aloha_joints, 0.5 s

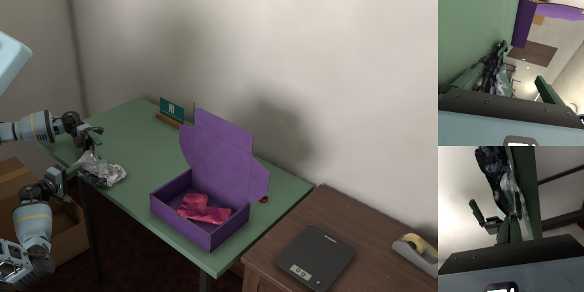R joints 61 -8 -83 82 -56 -54 1, 467 234 36, 86 51 -2, -7 8 -99, 2. L joints 54 44 -23 82 -55 68 7, 549 242 67, 22 -96 -19, 4 -18 98, 109. Torso joints 375. Base. Camera 279 -1079 1000, 42 71 -56, 87 -48 5
[0.937, 0.767, -0.395, 1.434, -0.956, 1.182, 0.123, 0.99, 1.057, -0.138, -1.455, 1.426, -0.984, -0.937, 0.026, 0.02, 0.375, 0.000, 0.000, 0.000]

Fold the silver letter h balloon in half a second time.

[0.938, 0.767, -0.399, 1.431, -0.961, 1.181, 0.122, 1.00, 1.061, -0.136, -1.452, 1.426, -0.978, -0.934, 0.020, 0.04, 0.375, 0.000, 0.000, 0.000]
